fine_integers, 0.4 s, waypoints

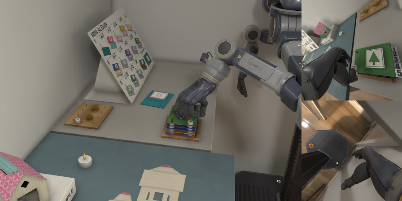R 102 -169 762, -65 4 -76, 76 7 -64, 96, tips 15 -12 123, 21 106 124, 4 106 125, -13 107 122, -28 104 102. L 343 339 860, -5 8 -100, -86 -50 0, 11, tips 18 -29 106, 17 -65 108, 7 -43 73, -10 -40 65, -21 -39 58. Base. Camera 273 1249 1401, 19 -87 -46, -98 -21 0
10177,-16861,76159,-17396,-18423,5936,9600,1494,-1203,12306,2111,10565,12424,395,10633,12532,-1255,10669,12162,-2816,10436,10223,34339,33947,85969,-26804,15372,1256,1055,1768,-2863,10598,1742,-6520,10789,653,-4316,7286,-1015,-4021,6464,-2143,-3939,5836,0,0,0

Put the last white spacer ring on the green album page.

10196,-16859,76163,-17381,-18420,5920,9600,1492,-1200,12307,2112,10562,12425,393,10631,12533,-1256,10666,12164,-2816,10434,10224,41901,33915,88175,-28366,13384,289,1189,1768,-2763,10698,1742,-6620,10788,652,-4332,7343,-1019,-4026,6505,-2144,-3938,5931,1,-1,-1
